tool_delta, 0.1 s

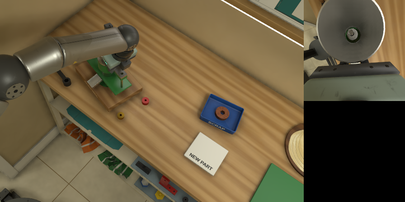R -47 891 634, -16 97 20, 78 0 63, 28. Base. Camera 1052, 8 87 49, 100 -10 0

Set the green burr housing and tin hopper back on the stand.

R497500509500501500472
